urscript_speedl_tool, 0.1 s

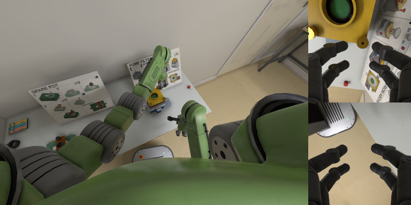R 156 675 171, 0 100 0, 16 0 99, 37, tips 18 -27 146, 18 26 147, -18 26 146, -18 -26 146. L 39 665 477, 0 100 0, -55 0 83, 37, tips 18 27 146, 18 -27 147, -18 -26 147, -18 25 147. Base. Camera 859, 0 89 45, 100 0 0

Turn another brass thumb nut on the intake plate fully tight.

speedl(in_tool([0.000, 0.000, 0.000, 0.00, 0.00, 0.00]), a=5) # right
rq_move(180) # right
set_thumb([0.000, 0.000, 0.000]) # right
set_index([0.000, 0.000, 0.000]) # right
set_middle([0.000, 0.000, 0.000]) # right
set_ring([0.000, 0.000, 0.000]) # right
speedl(in_tool([0.103, -0.093, -0.014, 0.00, -0.01, 0.57]), a=5) # left
rq_move(179) # left
set_thumb([0.000, 0.000, 0.000]) # left
set_index([0.000, 0.000, 0.000]) # left
set_middle([0.000, 0.000, 0.000]) # left
set_ring([0.000, 0.000, 0.000]) # left
set_base([0.000, 0.000, 0.00])
